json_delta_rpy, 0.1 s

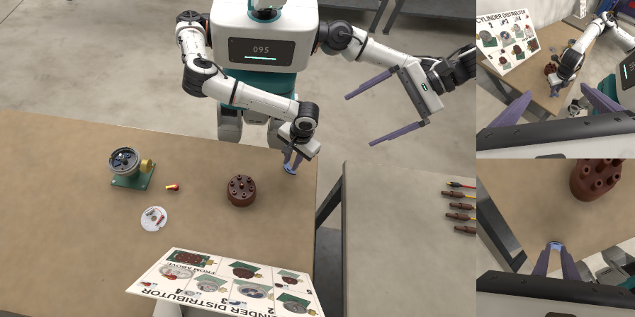R 391 139 54, 0 0 -100, -62 -78 0, 26. L 384 285 310, 18 -74 -64, -80 -49 34, 128. Camera 883 10 903, -50 -6 -86, -11 99 0

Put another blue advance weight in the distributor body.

{"right": {"position": {"x": -1.5, "y": 0.7, "z": -5.1}}}
